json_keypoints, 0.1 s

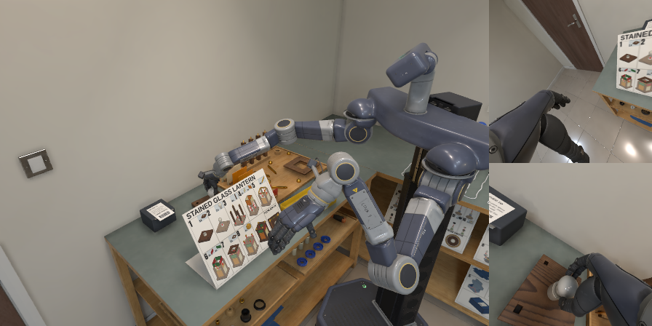R 658 -467 97, 0 0 -100, 36 -93 0, 40, tips 15 18 125, 24 73 125, 6 73 125, -10 42 56, -22 42 51. L 535 210 362, 0 0 -100, -100 0 0, 96, tips 15 12 123, 21 -106 124, 4 -106 125, -13 -107 122, -28 -104 102. Base. Camera 800 796 963, -21 -84 -49, -96 26 -4
{"right": {"points": [658.3, -466.5, 216.6, 647.1, -439.0, 96.6, 668.6, -495.1, 96.7], "thumb": [15.0, 18.0, 124.8], "index": [23.9, 73.3, 125.0], "middle": [6.4, 72.8, 125.4], "ring": [-10.2, 41.6, 56.3], "little": [-21.8, 41.7, 51.3]}, "left": {"points": [535.5, 210.3, 481.9, 477.2, 210.2, 362.1, 593.2, 210.2, 361.8], "thumb": [15.0, 12.0, 123.1], "index": [21.1, -105.7, 124.2], "middle": [4.0, -106.2, 125.3], "ring": [-12.5, -106.9, 121.6], "little": [-28.1, -104.4, 102.2]}, "base": [0.0, 0.0, 0.000]}

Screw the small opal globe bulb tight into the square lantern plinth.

{"right": {"points": [658.3, -468.0, 215.6, 635.6, -442.6, 95.9, 679.8, -491.8, 95.3], "thumb": [14.2, 15.8, 124.9], "index": [23.9, 76.6, 125.0], "middle": [6.4, 76.0, 125.5], "ring": [-10.4, 41.2, 56.2], "little": [-21.1, 41.0, 52.0]}, "left": {"points": [535.2, 209.9, 482.0, 477.0, 209.9, 362.1, 593.0, 209.9, 361.9]}}
